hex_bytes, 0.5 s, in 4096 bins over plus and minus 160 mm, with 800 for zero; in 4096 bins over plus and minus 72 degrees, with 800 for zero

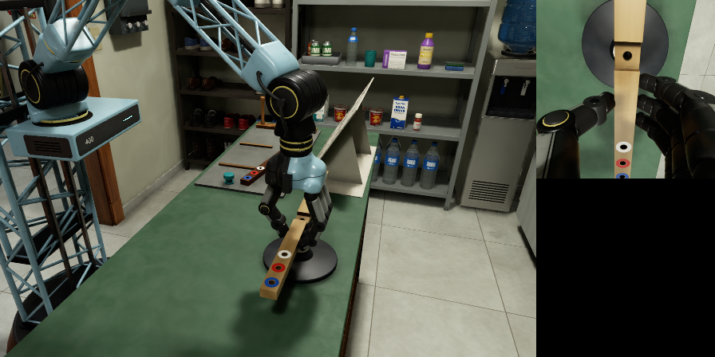R 54 453 672, 2 100 2, 95 -1 -32, 25, tips 0 -25 175, 30 23 178, 0 23 178, -30 23 178. Base. Camera 574, 0 45 89, 100 0 0

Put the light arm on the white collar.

7DC7F5852800800800EF7800800800800800800800800800800800800800800800
